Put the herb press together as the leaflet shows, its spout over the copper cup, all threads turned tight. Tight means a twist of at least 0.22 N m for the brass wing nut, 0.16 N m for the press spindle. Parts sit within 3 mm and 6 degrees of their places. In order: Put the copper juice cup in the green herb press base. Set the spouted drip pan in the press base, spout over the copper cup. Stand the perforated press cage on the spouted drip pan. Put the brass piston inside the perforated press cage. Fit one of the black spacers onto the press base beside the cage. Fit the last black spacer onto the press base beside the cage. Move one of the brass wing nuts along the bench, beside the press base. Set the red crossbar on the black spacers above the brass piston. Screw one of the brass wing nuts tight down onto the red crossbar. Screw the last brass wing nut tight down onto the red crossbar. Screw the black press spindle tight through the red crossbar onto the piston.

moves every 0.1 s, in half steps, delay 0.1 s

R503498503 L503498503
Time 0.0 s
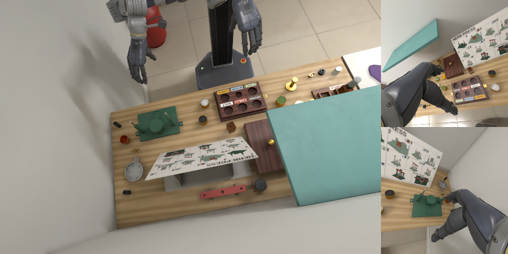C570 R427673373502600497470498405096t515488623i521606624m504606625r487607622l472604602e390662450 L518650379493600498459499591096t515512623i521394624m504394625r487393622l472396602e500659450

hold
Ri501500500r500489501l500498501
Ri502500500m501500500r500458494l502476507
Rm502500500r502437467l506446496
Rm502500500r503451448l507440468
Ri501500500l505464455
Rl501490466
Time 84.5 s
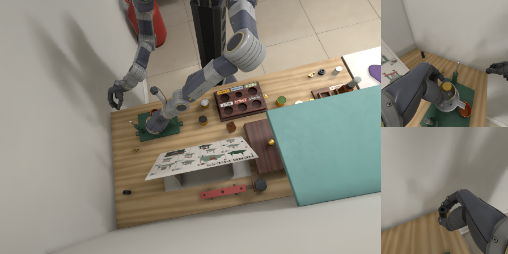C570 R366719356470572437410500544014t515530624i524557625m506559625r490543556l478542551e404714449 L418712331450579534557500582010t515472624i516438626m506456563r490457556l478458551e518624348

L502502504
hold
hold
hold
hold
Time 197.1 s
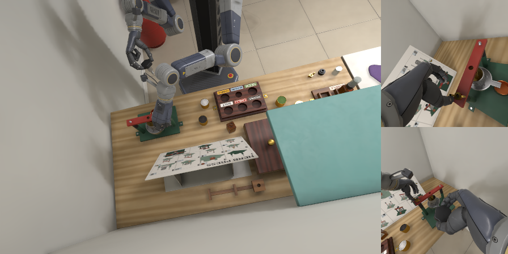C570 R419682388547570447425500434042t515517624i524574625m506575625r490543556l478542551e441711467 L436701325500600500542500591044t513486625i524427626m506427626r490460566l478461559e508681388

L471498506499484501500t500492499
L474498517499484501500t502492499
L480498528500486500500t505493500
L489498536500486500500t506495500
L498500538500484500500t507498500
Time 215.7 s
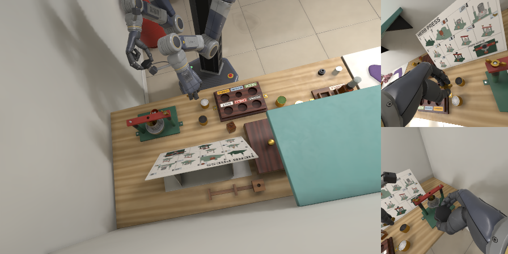C570 R418682388547570447425500434042t515518624i524574625m505575626r490543556l478542551e441711467 L462696352500600500447500585008t514467625i524444625m506443625r490457556l478458551e481699420

L402474477m500511495e432446495
L405474477499504499500t502480493i498510496m500510495
L409474475499504499500t502478493i498511496m500511495
Rt503522495 L414474477499504501500
L425478482499504501500t502478492
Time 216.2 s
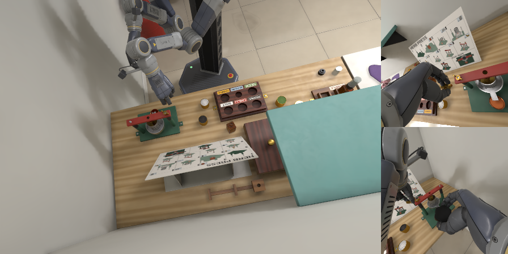C570 R418682388547570447425500434042t513518625i524574625m506576626r490543556l478542551e441711467 L436689344501600500450500587008t514467625i525445625m506443625r490457556l478458551e466683416

L440482486499504501500
L458488490
L474492493
L489496498
hold
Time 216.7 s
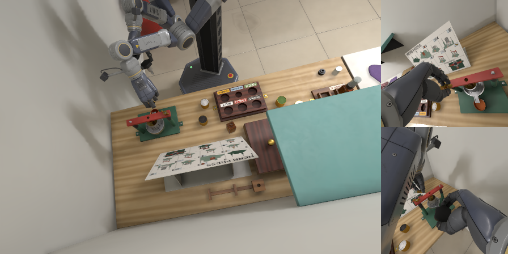C570 R418682388547570447425500434042t514518624i524574625m506576626r490543556l478542551e441711467 L425687341500600500452500588008t514467625i525445625m507443625r490457556l478458551e461674414

hold
hold
hold
L504498501
Rt504522496 L506498500
hold
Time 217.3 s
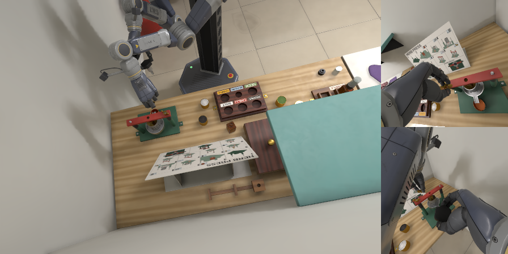C570 R418682388547570447425500434042t514518625i524574625m506575626r490543556l478542551e441711467 L425687341500600500452500588008t514467625i525445625m507443625r490457556l478458551e461674414

Lt503478492i497511495
hold
hold
Lt503483495i497508497m499509496 B501501498
Lt503485495 B508506488
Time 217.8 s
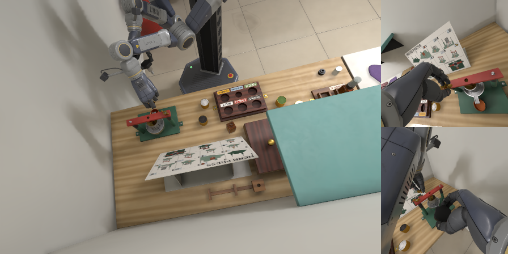C570 R418682388547570447425500434042t516518625i524574625m506575625r490543556l478542551e441711467 L425687341500600500452500588008t515467625i524444625m507443625r490457556l478458551e461674414

B520515472
Lt502484495m500508496 B531523456
B539528445
Rt501522495 L504504493 B541530441
B539528445
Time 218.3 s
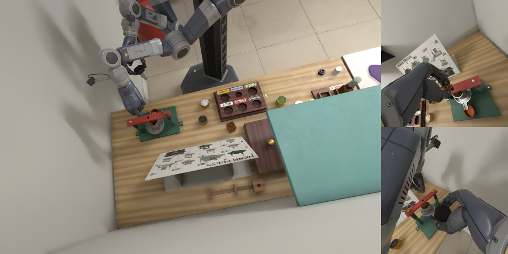C570 R408682378538571440415500447042t516518625i524574625m506575625r490543556l478542551e444711452 L406687331500600500468500595008t516467625i524444625m507444625r490457556l478458551e454674396

B531522455
Lt501483494m499508496 B519514471
Lt501482494 B507505489
hold
Li498510496
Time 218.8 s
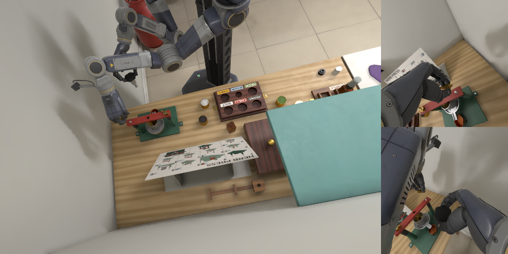C570 R401682375532570437410500456042t515518625i524574625m506575626r490543556l478542551e443711445 L395687327500600500477500597008t516467625i524444625m506444625r490457556l478458551e449674388

Lt501481493m499509495
hold
hold
hold
hold
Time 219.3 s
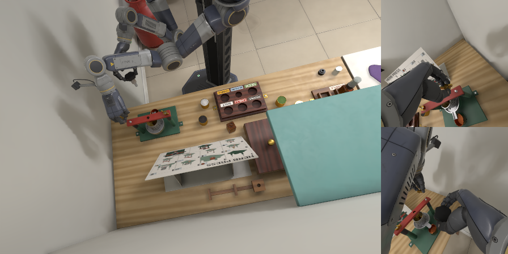C570 R400682374532570437410501455042t515518625i524574625m506575626r490543556l478542551e443711444 L395687327500600500477500597008t515467625i524444625m506444625r490457556l478458551e449674388

hold
hold
L504526501
L506550503
L506544503
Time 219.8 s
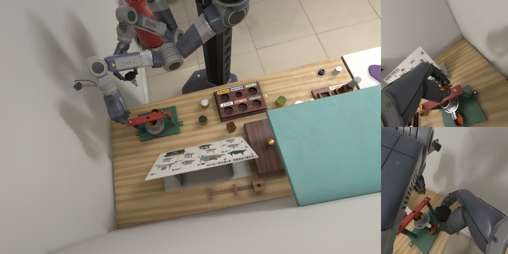C570 R400682375532570437410500455042t515518625i524574625m506575626r490543556l478542551e443711444 L395693328500600500477500597008t515467625i524444625m506444625r490457556l478458551e450677389

L503526503
L503514503
L503506503
hold
L501500501
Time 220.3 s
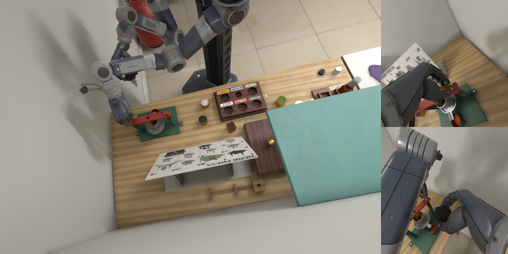C570 R400682375532570437410500455042t515518625i524574625m506575626r490543556l478542551e443711444 L396697328500600500477500597008t515467625i524444625m506444625r490457556l478458551e452680389

hold
hold
hold
L501510501
L501522501
L501522501
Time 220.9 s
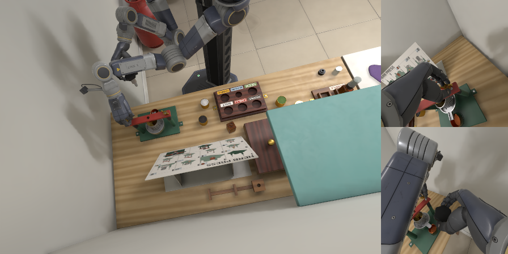C570 R400682375532570437410500455042t515518625i524574625m506575626r490543556l478542551e443711444 L395699328500600500477500597008t515467625i524444625m506444625r490457556l478458551e452681390

L501514501
L501508501
hold
Lt501478492i498511495m500510495
hold
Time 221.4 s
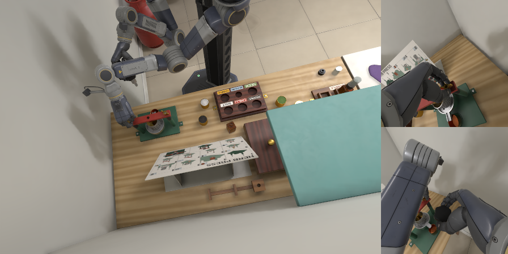C570 R401682375532570437410500455042t515518625i524574625m506575626r490543556l478542551e443711444 L395701328500600499477501597008t515467624i524444625m506444625r490457556l478458551e453682390

hold
L500504503501538501500
L500504503501578501500
L502502504500592500500
L502502504500592500500
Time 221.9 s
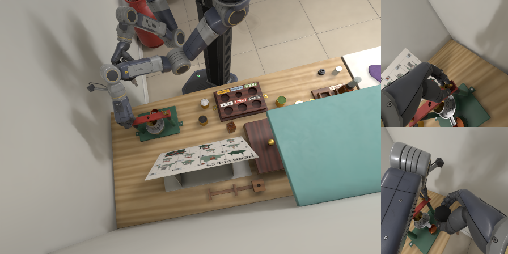C570 R401682375532570437410500455042t515518625i524574625m506575626r490543556l478542551e443711444 L395701328499600500513500599008t515467624i525445625m506443625r490457556l478458551e459690390

L502502504500592500500
L502502504500592500500
L502502504500592500500
L502502504500592500500
L502502504501594501500
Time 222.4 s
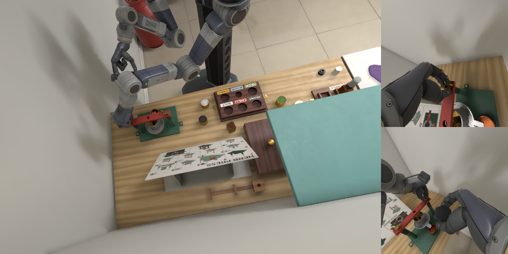C570 R401682375532570437410500455042t515518625i524574625m506575626r490543556l478542551e443711444 L395702328500600500584500554008t515467624i525445625m506443625r490457556l478458551e465693382

L503500505501594501500
L504500504500592500500
L504500504500586500500
Rt503522495m499489497 L504496504501554501500
L503492503
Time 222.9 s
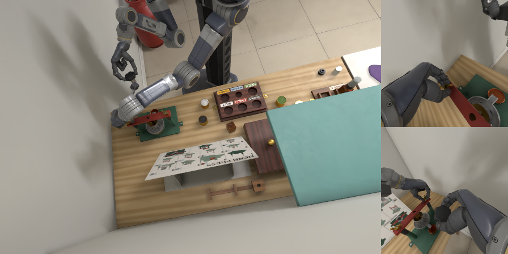C570 R400682375532570437410500456042t515518625i524574625m506575626r490543556l478542551e443711445 L395702328500600500597500475008t515467624i525445625m506443625r490457556l478458551e465683370

L503492503500502500500
hold
Lt503479493
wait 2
L503496503t501489497i498506498m500506498
L502498504t499500500i500501500m500501500
L500496503t500501500i500499500m500498500
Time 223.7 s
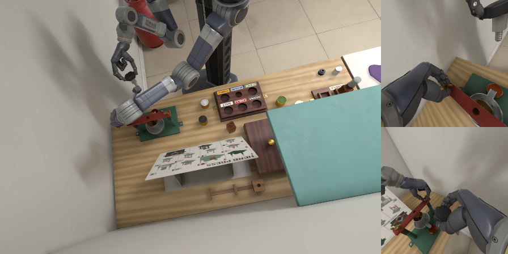C570 R401682375532570437410500455042t516518625i524574625m505575625r490543556l478542551e443711445 L395701328500600500596500472009t515467625i525444625m507443625r490457556l478458551e465683370

Rt501522495 L499496504t500502500i500497500m500497500
L497494503t500503499i500496499m500496499
L493494499t500506499i500491500m500492500r500501502l500501501
L487496488500494500500t501512499i500486500m500487500r500504504l500500503
L482498478500488500500t501512499r500501505l500501503
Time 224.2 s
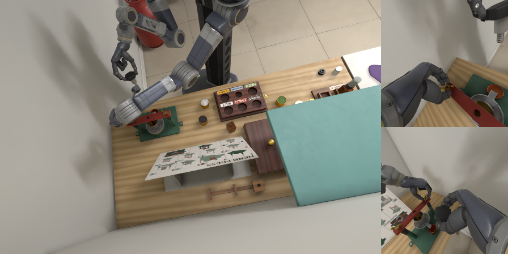C570 R401682375532570437410500455042t516518625i524574625m505575626r490543556l478542551e443711445 L394701328500600500596500472023t515474624i525436625m507435625r490458557l478459552e464681369

L476498482500486500500t500506500i499493500r500501503l501502506
L471500490500486500500t500499500r500499504
L470498503499484501500l500500503
Rt500522495m501489497 L473498516499484501500r500500503l500500502
L480498525500486500500t500497500
